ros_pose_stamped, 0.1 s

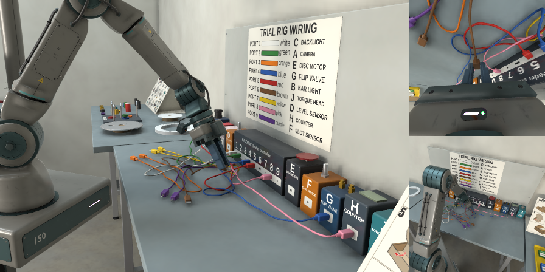R 498 281 926, 49 -10 -87, 21 98 0, 15. Base. Camera 768 -618 1237, -33 91 -24, 94 34 0
pose: {position: {x: 0.4977, y: 0.2814, z: 0.9260}, orientation: {x: 0.102, y: 0.961, z: -0.026, w: 0.256}}
gripper: {position: 0.0149}
base: {forward: 0.0000, left: 0.0000, turn_left: 0.000}

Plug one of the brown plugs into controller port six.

pose: {position: {x: 0.5082, y: 0.3049, z: 0.9257}, orientation: {x: -0.036, y: 0.966, z: 0.014, w: 0.258}}
gripper: {position: 0.0000}
